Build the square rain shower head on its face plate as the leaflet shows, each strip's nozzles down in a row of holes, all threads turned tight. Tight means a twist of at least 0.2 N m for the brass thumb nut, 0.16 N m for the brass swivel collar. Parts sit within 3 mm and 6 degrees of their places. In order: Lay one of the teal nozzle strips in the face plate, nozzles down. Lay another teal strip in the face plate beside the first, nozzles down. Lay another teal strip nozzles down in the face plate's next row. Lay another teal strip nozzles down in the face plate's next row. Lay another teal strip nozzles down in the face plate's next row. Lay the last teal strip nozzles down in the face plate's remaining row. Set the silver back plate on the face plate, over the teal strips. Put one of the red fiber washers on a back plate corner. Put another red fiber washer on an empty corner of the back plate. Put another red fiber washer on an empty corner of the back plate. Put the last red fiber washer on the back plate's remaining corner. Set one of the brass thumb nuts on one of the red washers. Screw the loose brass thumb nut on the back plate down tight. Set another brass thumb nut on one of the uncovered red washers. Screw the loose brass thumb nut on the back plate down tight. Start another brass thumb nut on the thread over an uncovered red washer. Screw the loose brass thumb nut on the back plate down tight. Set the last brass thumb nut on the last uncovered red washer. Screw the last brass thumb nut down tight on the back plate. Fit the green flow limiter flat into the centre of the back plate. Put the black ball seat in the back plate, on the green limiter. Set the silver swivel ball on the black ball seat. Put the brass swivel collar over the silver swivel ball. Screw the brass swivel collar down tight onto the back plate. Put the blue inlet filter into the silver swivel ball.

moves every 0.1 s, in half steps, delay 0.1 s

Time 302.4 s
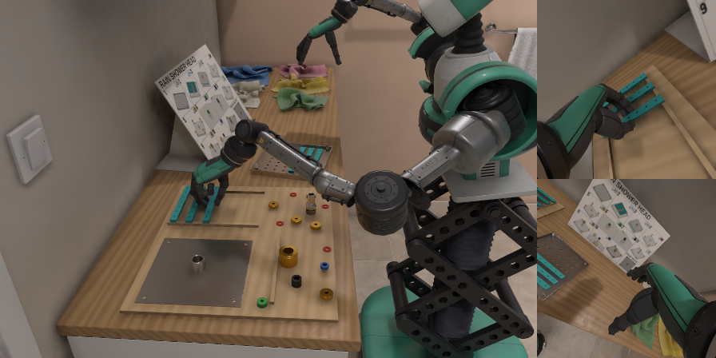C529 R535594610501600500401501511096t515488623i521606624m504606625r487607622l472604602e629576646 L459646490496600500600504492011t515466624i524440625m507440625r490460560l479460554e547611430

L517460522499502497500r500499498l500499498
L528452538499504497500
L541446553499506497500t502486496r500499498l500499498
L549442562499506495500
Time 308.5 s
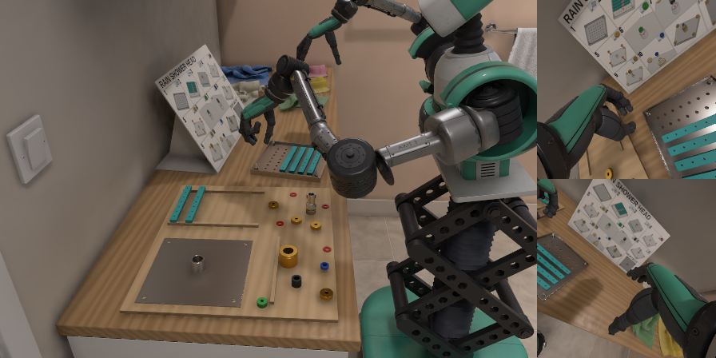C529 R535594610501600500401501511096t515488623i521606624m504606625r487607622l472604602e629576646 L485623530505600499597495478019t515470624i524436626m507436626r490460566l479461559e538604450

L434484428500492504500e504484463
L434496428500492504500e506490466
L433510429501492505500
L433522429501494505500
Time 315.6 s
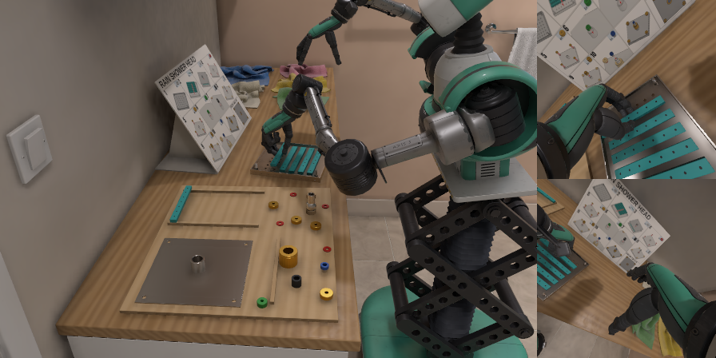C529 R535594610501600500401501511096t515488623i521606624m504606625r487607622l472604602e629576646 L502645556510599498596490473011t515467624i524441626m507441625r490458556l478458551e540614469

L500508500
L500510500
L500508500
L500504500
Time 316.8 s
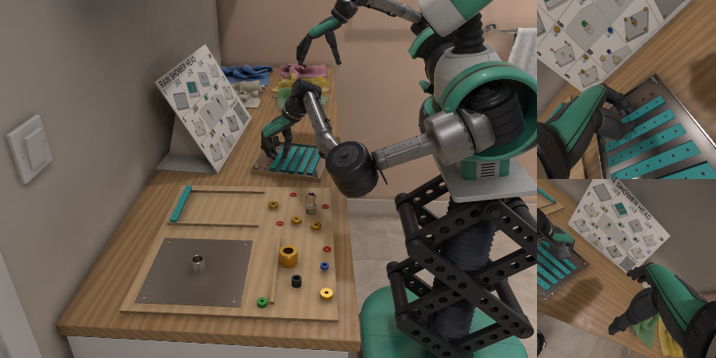C529 R535594610501600500401501511096t515488623i521606624m504606625r487607622l472604602e629576646 L501648557510599498596490473014t515468624i524439626m507439626r490458556l478458551e540615469

L500476500t500503500i500497500
L500480500m500498500
Lt500501500i500498500r500501502l500500503
Lr500501506l501502505
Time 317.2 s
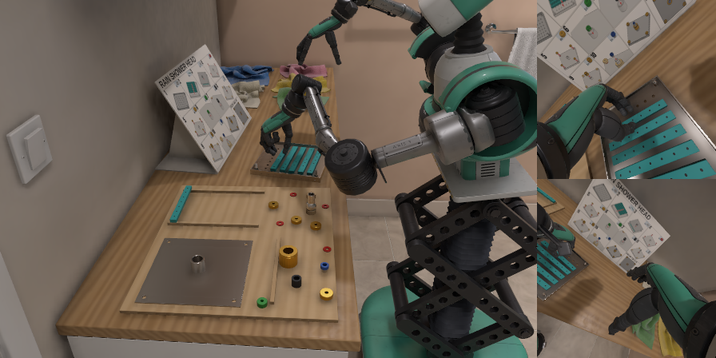C529 R535594610501600500401501511096t515488623i521606624m504606625r487607622l472604602e629576646 L501645557510599498596490473019t515471624i524437626m507437626r490458556l478458551e540613469

Lr500501505l501503506
L498496496m500499499l500501503
L488482486500498500500r500500502l500500502
L474468473502496501500r500500502l500500502
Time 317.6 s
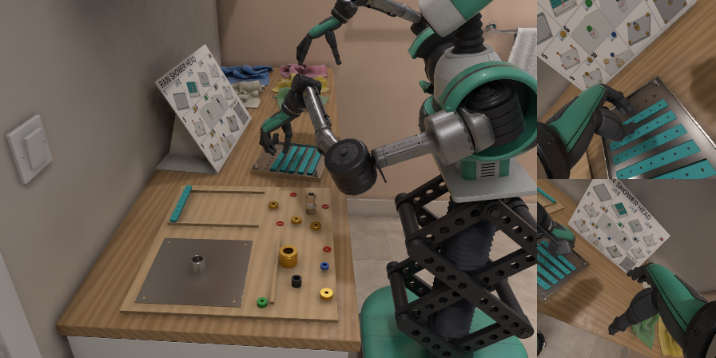C529 R535594610501600500401501511096t515488623i521606624m504606625r487607622l472604602e629576646 L500643555510599498596490473020t515471624i524436626m507436625r490459562l478460557e539613468

L460454457501496503500r500500502
L449442446500496504500r500500502
L441440439500494504500r500500502l500501501e488466462
L440446436500494504500r500500502e490466462
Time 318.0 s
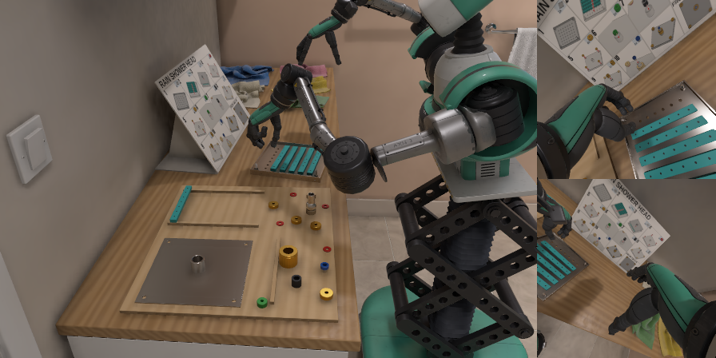C529 R535594610501600500401501511096t515488623i521606624m504606625r487607622l472604602e629576646 L490632544507600499597493477020t515471624i524436626m507435625r490459565l478460559e537607462

L439450435500494504500
L435456433500494504500
L435464430500494504500
L431472428501494505500
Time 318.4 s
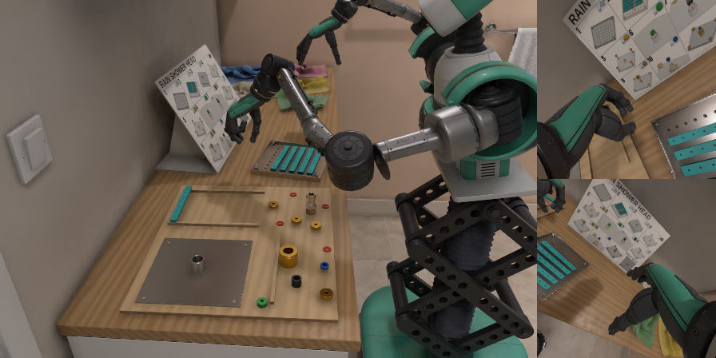C529 R535594610501600500401501511096t515488623i521606624m504606625r487607622l472604602e629575646 L477623531505600499598495480020t515471624i524436626m507435625r490459566l478461559e536603456

L430486426501494505500
L430498426500494504500
L431510428500494504500
L431520428501494505500
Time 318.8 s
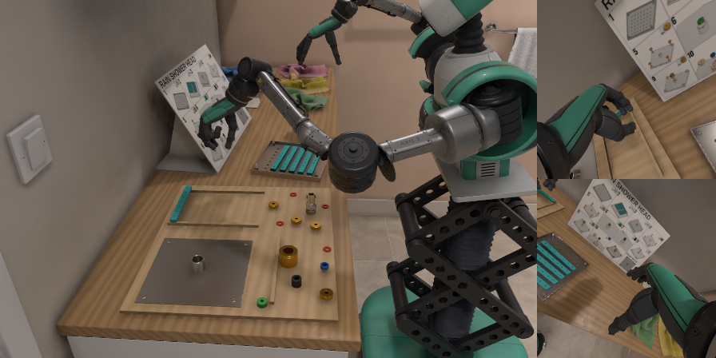C529 R535594610501600500401501511096t515488623i521606624m504606625r487607622l472604602e629575646 L460621513501600500599499485020t515471624i524436626m507435625r490459566l478461559e537601449

L435534430501494505500e504502477
L436544431500494504500
L442550437500494504500
L447550445501494505500
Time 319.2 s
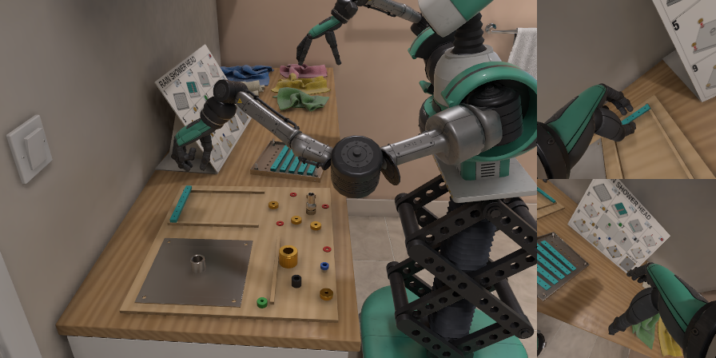C529 R535594610501600500401501511096t515488623i521606624m504606625r487607622l472604602e629576646 L446630498499600500599501490020t515471624i524436626m507435625r490459566l478461559e538602446

L460544457501494505500
L474532473
L487516487
hold
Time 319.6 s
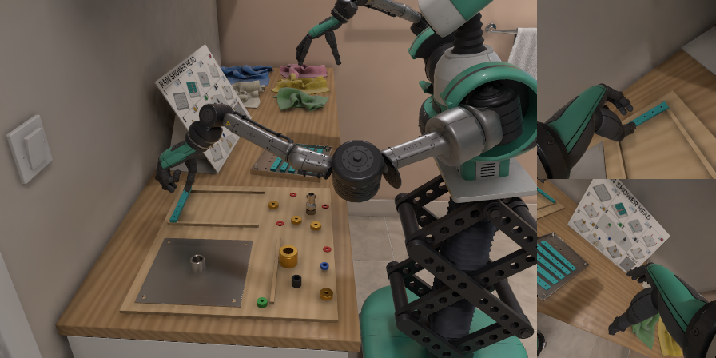C529 R535594610501600500401501511096t515488623i521606624m504606625r487607622l472604602e629576646 L440637491497600501600503492020t515471624i524436626m507435625r490459566l478461559e538603446

hold
hold
hold
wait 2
L503516499
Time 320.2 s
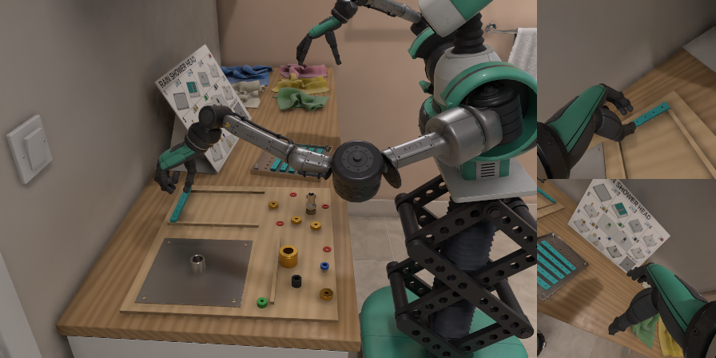C529 R535594610501600500401501511096t515488623i521606624m504606625r487607622l472604602e629576646 L440637491496600501600504492020t515471624i524436626m507435625r490459566l478461559e538603446

L504532500
L504532500
L502524501
L502520501
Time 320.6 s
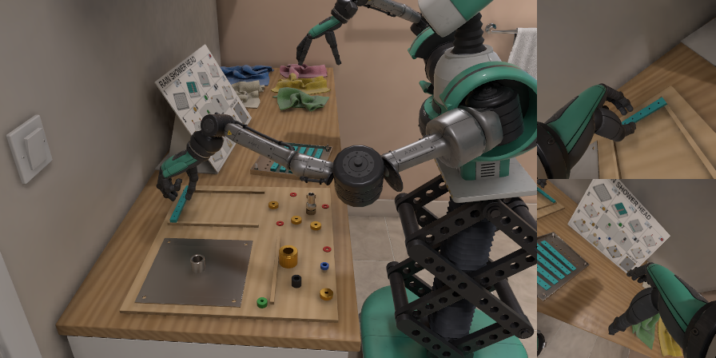C529 R535594610501600500401501511096t515488623i521606624m504606625r487607622l472604602e629576646 L441644491496600501600504492020t515471624i524436626m507435625r490459566l478461559e539606445

L502516501
L500510500
hold
hold
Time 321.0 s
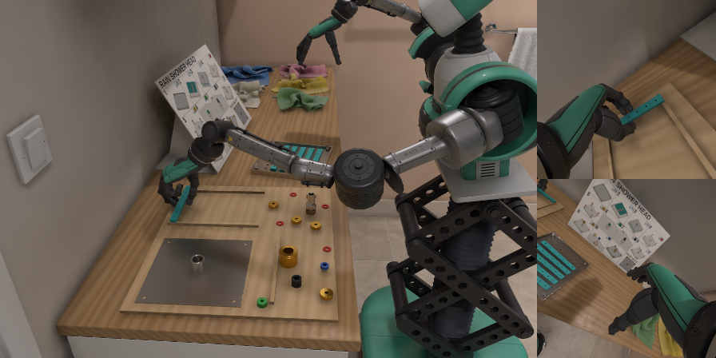C529 R535594610501600500401501511096t515488623i521606624m504606625r487607622l472604602e629576646 L441646491496600501600504492020t515471624i524436626m507435625r490459566l478461559e540607446

Lt500497500i500504499m500502500
Lt500495500i500507499m500504500
Li500506500
Lt500498500i500502500m500504500
Lt500501500i499499500m500504501
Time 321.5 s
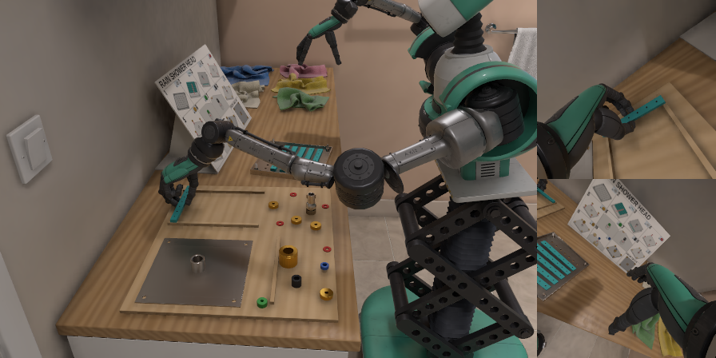C529 R535594610501600500401501511096t515488623i521606624m504606625r487607622l472604602e629576646 L441646491496600501600504492014t515468625i524440626m507439625r490459566l478461559e540607446

Lm500502501
Lt501493498i499505499m499501499
Lt501486496i499508498m499503497r500500497l501499498
Lt501483495i499509498m499505497
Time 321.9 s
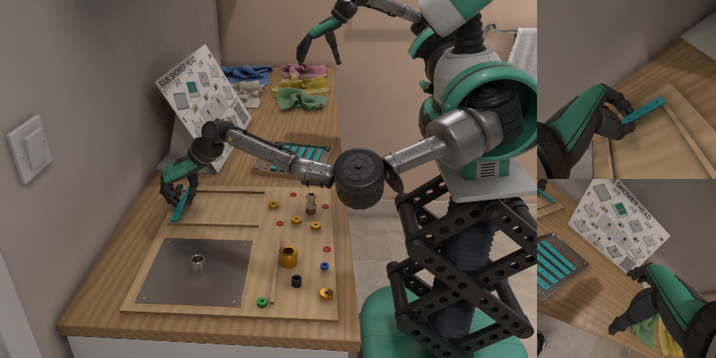C529 R535594610501600500401501511096t515488623i521606624m504606625r487607622l472604602e629576646 L441646491496600501600504492013t515468624i524441625m506440625r490459566l478461559e540607446

Lm500506497r500500497l501499497
Li499508497r500500497
Lt502486496r500500497l500500498
Lr500500497l500500498
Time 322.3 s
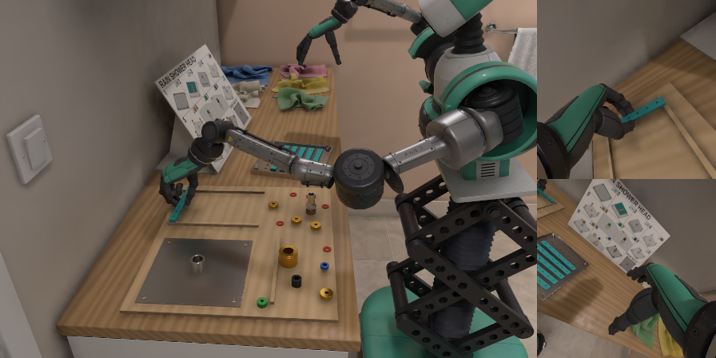C529 R535594610501600500401501511096t515488623i521606624m504606625r487607622l472604602e629576646 L441646491496600501600504492011t514467624i524442626m507440625r490459562l479460556e540607445

L500496500
L502484501r500499497l500499498
L506472506
L519462519498502499500
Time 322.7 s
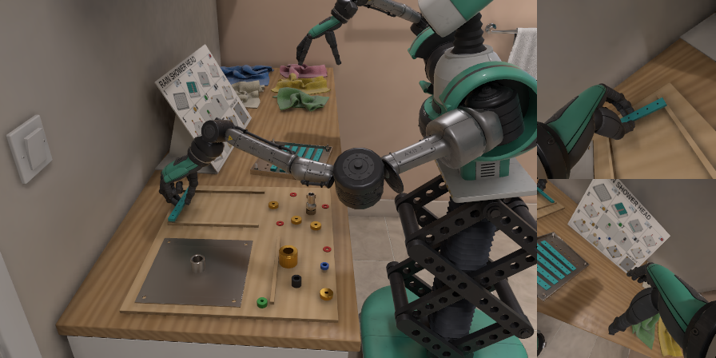C529 R535594610501600500401501511096t515488623i521606624m504606625r487607622l472604602e629576646 L441644492496600501600504492011t514467624i524442625m507440625r490459559l479459554e539607445

L533458531499504497500r499499498l500499498
L545450546499506497500e496484495
L553446555498506496500
L559446561499506495500
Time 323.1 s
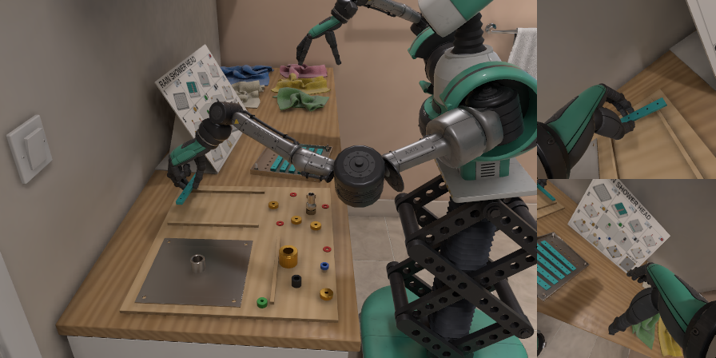C529 R535594610501600500401501511096t515488623i521606624m504606625r487607622l472604602e629576646 L448634500497600500599503489011t514467624i524442625m507440625r490458556l478458552e539604444

L564452564499506495500
L566458568499506495500
L565466570499506495500
L567478571500506496500
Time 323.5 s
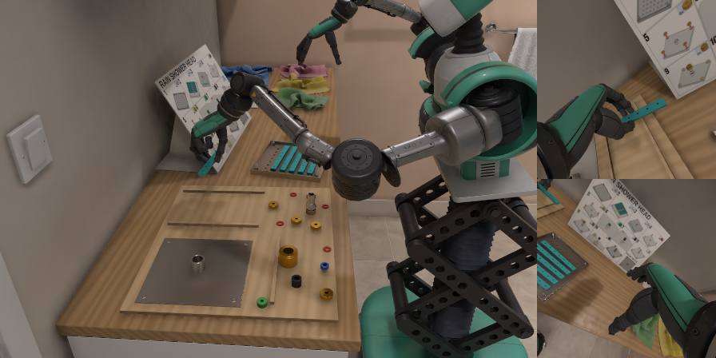C529 R535594610501600500401501511096t515488623i521606624m504606625r487607622l472604602e629576646 L460625512500600499599500485011t514467624i524442625m507440625r490458556l478458551e538603447

L571488573500506496500t503485495r500499499
L571500573499506495500e495500532
L569510572499506495500e497502533
L568522569499506495500e500512535
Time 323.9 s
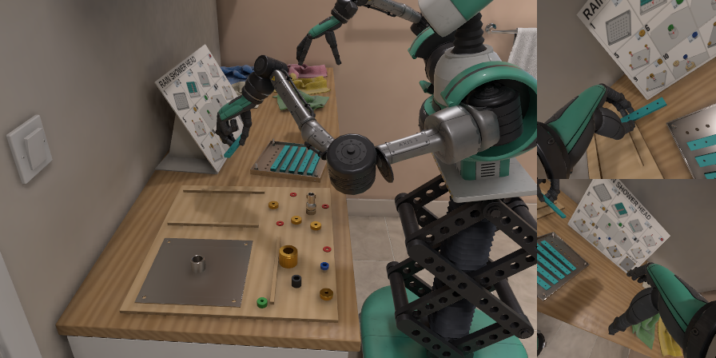C529 R535594610501600500401501511096t515488623i521606624m504606625r487607622l472604602e629576646 L477623530503600499598497480011t515467624i524441625m507440625r490457556l478458551e536603455

L566534568500508493500e502518536
L565542567
L562546563500506496500
L557550557500506496500
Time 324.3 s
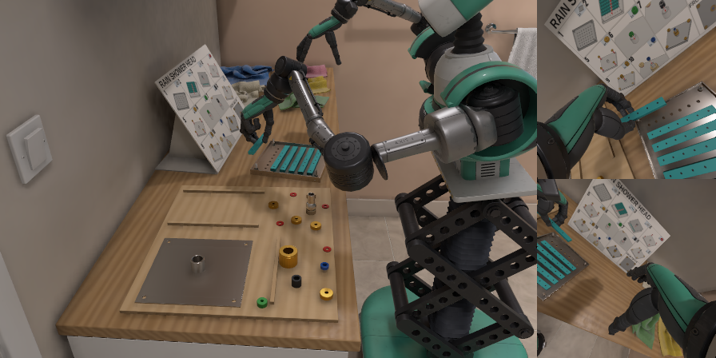C529 R535594610501600500401501511096t515488623i521606624m504606625r487607622l472604602e629576646 L492631545507600498597493476011t515467624i524441625m507440625r490457556l478458551e537608463

L551550551500506496500
L539542540499504497500
L527530528499504497500
L513514513
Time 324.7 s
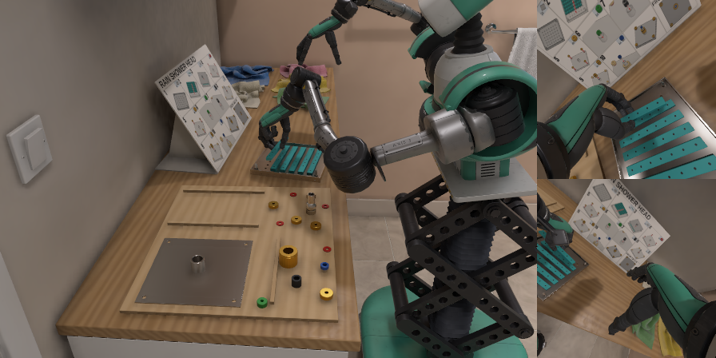C529 R535594610501600500401501511096t515488623i521606624m504606625r487607622l472604602e629576646 L501641555509600497596490472011t515467624i524441625m507440625r490457556l478458551e539612469

L503504502
hold
Lt503486496i498509497
L500500500
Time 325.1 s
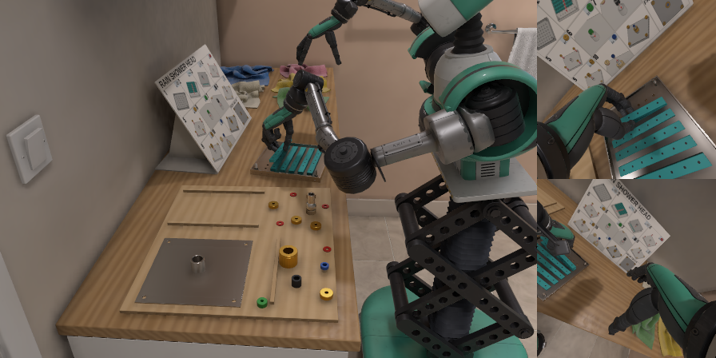C529 R535594610501600500401501511096t515488623i521606624m504606625r487607622l472604602e629576646 L502642556510599497595490472011t515467624i524441625m507440625r490457556l478458551e539612469

hold
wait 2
L498500499
L495502501500498500500
L492504502
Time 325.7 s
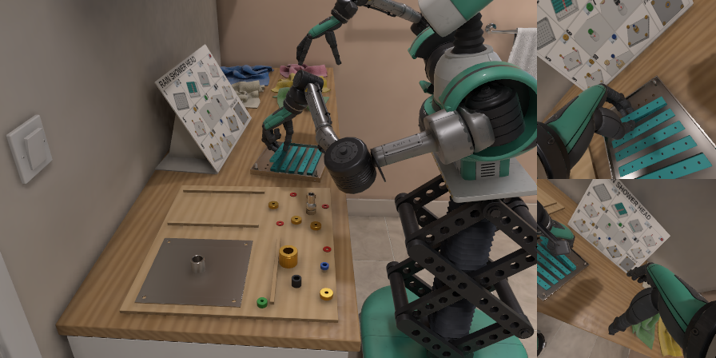C529 R535594610501600500401501511096t515488623i521606624m504606625r487607622l472604602e629576646 L502642556510599497595490472011t515467624i524441625m507440625r490457556l478458551e539613469

L491504504500498500500
L491502504502496501500
L491502504
L492504502500498500500
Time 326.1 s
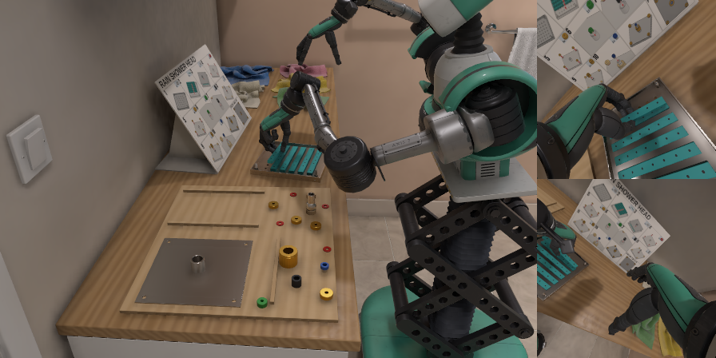C529 R535594610501600500401501511096t515488623i521606624m504606625r487607622l472604602e629576646 L500643557510600498596490474011t515467624i524441625m507440625r490457556l478458551e539612470

L492504502500498500500
L492504502
L490504501500498500500
L491504504500496500500
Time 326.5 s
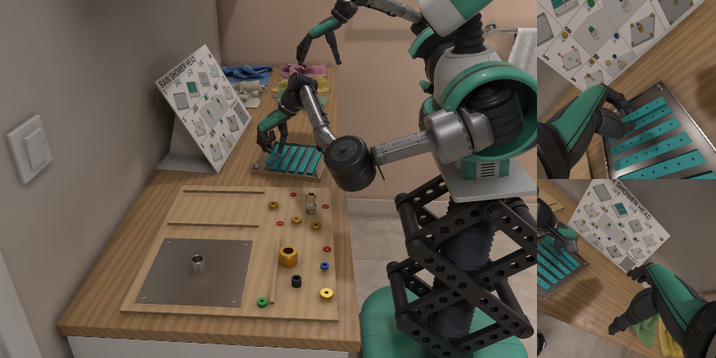C529 R535594610501600500401501511096t515488623i521606624m504606625r487607622l472604602e629576646 L498645557510599498596490475011t515467624i524441625m507440625r490457556l478458551e539612472

L491502504
L492502502502498501500
L492504502
L495506501500498500500
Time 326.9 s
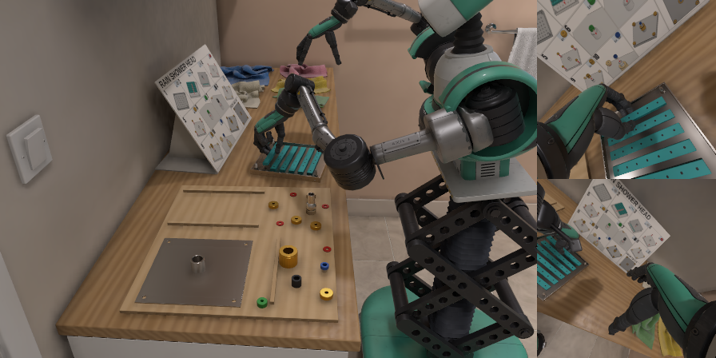C529 R535594610501600500401501511096t515488623i521606624m504606625r487607622l472604602e629576646 L496645558510600499597490477011t515467624i524441625m507440625r490457556l478458551e540612473

L497508501
L500510500
L503510499
L501508498
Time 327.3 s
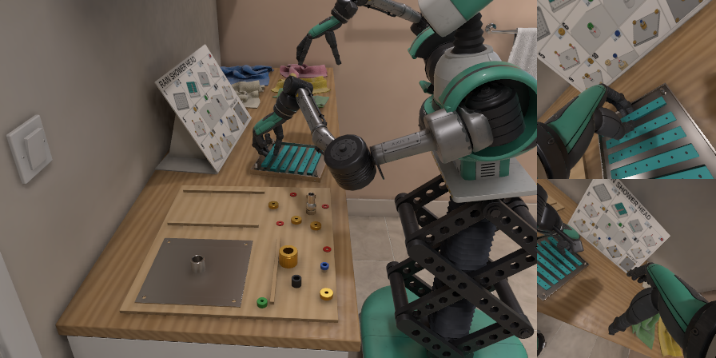C529 R535594610501600500401501511096t515488623i521606624m504606625r487607622l472604602e629576646 L495647558510599498597490478011t515467624i524441625m507440625r490457556l478458551e540613473

L500504500
L500504500
L500498500
hold
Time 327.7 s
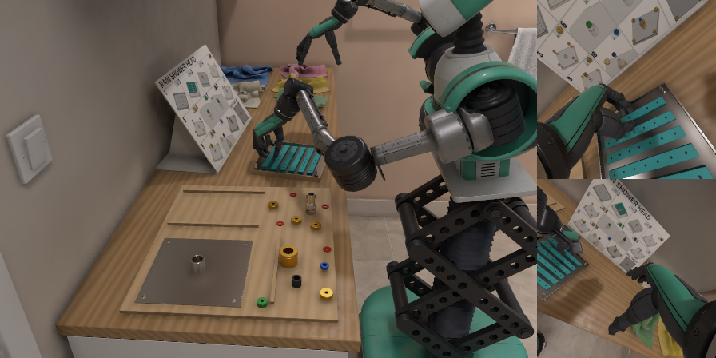C529 R535594610500600500401501511096t515488623i521606624m504606625r487607622l472604602e629576646 L495648558510600499597490478011t515467624i524441625m507440625r490457556l478458551e540613473

L500500500
hold
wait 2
Lt501493498i499505498m500502499
L497498501t501500500i500501500m500500501
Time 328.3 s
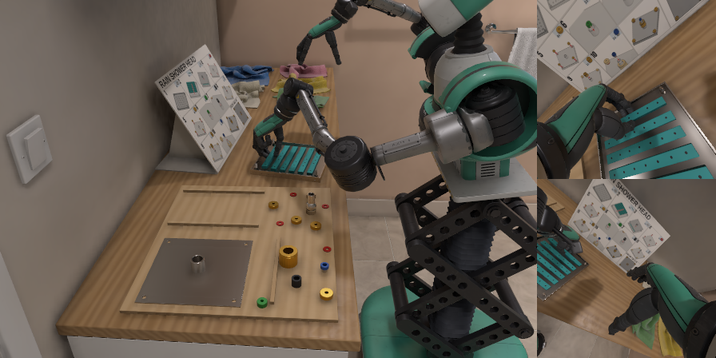C529 R535594610501600500401501511096t515488623i521606624m504606625r487607622l472604602e629576646 L495648558510600499597490478011t515467624i524441625m507440625r490457556l478458551e540613473

Lt500501500i500499500m500499500
L500496500t500501500i500498500m500498500
L500486500t500501500i500497500m500497500
L500476500t500502500m500497500
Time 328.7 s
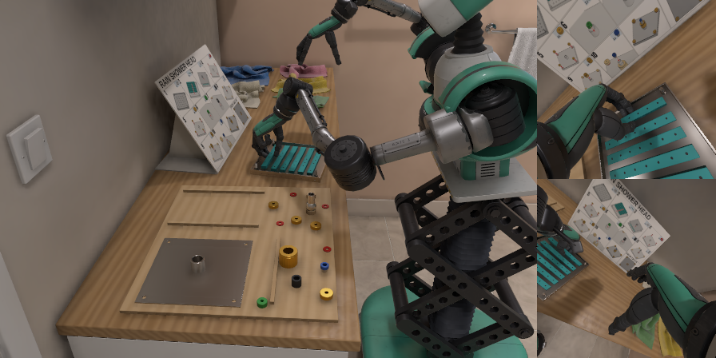C529 R535594610501600500401501511096t515488623i521606624m504606625r487607622l472604602e629576646 L495647558510600499597490478016t515469625i524439625m507438625r490457556l478458551e540613473

L502482501i500497500m500499500r500500501l500500501
Lt500501500r500501504l501502503
L500498500l500501503
Lr500502506l501502505
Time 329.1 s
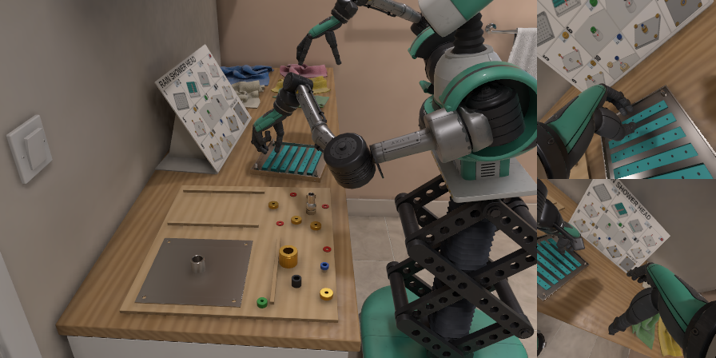C529 R535594610501600500401501511096t515488623i521606624m504606625r487607622l472604602e629576646 L495644558510599499597490478019t515471625i524436625m507437625r490458559l478460554e540612473

L499496495t500502500i500498500m500497500r500500504l500500503
L493482480t500507500i500492500m500492500r500500504l500500503
L489466461t500511500i500489500m500488500r500500502l500500502
L483452439r500500502
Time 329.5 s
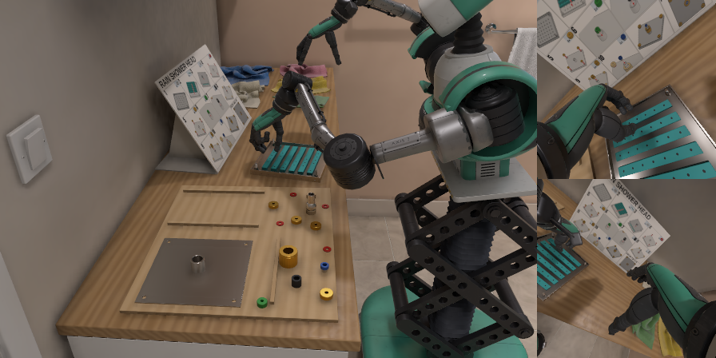C529 R535594610501600500401501511096t515488623i521606624m504606625r487607622l472604602e629576646 L494641554510600499597490478032t515477625i524429626m507429625r490459564l478460558e539611470

L478444424501498503500
L473444414r500500502l501500501
L473452409r500501501e498482429
L472458406499500502500r500501501l500501501e502482427
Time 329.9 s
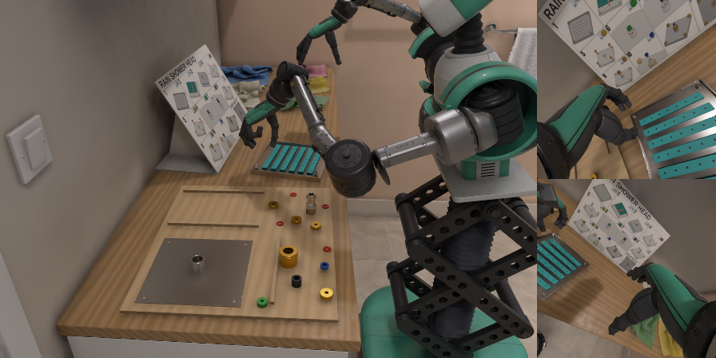C529 R535594610501600500401501511096t515488623i521606624m504606625r487607622l472604602e629576646 L489629536508600499597492479042t515482625i524425626m507424625r490459566l479460559e538608456

L472464404
L471472401499498502500
L471476401
L469482400l501500500
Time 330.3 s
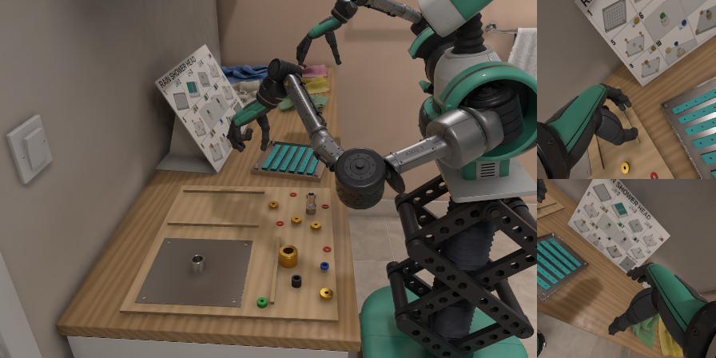C529 R535594610501600500401501511096t515488623i521606624m504606625r487607622l472604602e629576646 L482622514506600499598494480042t515482625i524425625m507424625r490460566l478461560e541606440

L470488398501500503500
L470494398
L470498398499498502500e530490439
L470504398499498502500
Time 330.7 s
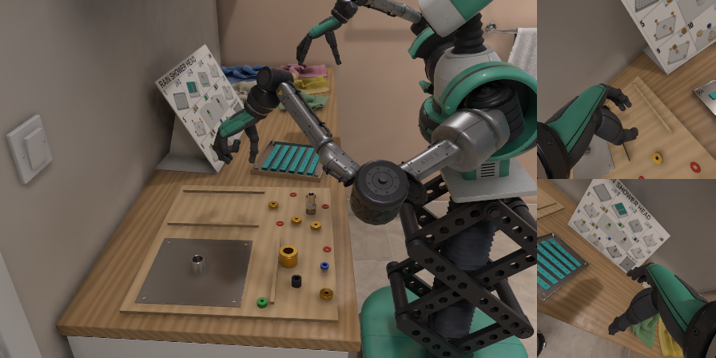C529 R535594610501600500401501511096t515488623i521606624m504606625r487607622l472604602e629576646 L476621492505600500598495480042t515482625i524425626m507424625r490460566l479461560e547605426

L470506398501498503500
L470510398
L469516400
L469520400501500503500
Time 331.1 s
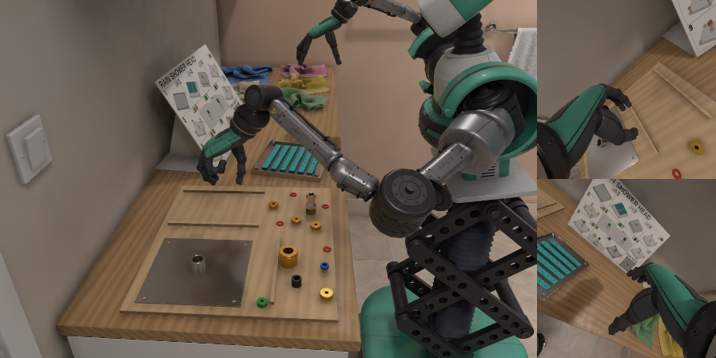C529 R535594610500600500401501511096t515488623i521606624m504606625r487607622l472604602e629576646 L469623469504600500598496481042t515482625i524425626m507424625r490460566l479461560e554604416

L469522400501498503500
L471526401501498503500
L472530404500498504500e523494477
L473536409e520494482
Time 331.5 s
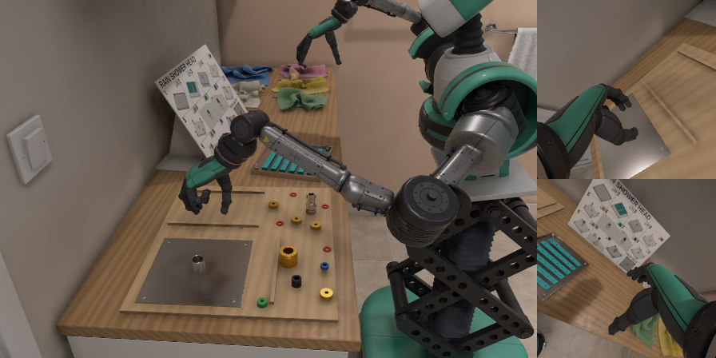C529 R535594610501600500401501511096t515488623i521606624m504606625r487607622l472604602e629576646 L463629448502600501598498481042t515482625i524425625m507424625r490460566l479461560e560604410

L474538415
L481536435
L489530461499498502500
L495516481
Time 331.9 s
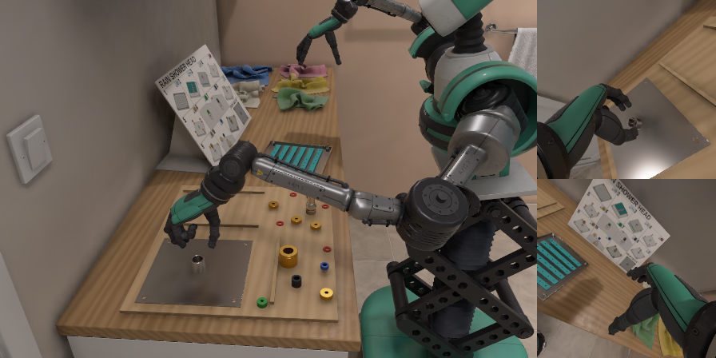C529 R535594609501600500401501511096t515488623i521606624m504606625r487607622l472604602e629575646 L459637433501600500598499482042t515482625i524425625m507424625r490460566l479461560e562604409

L499504495
hold
hold
hold
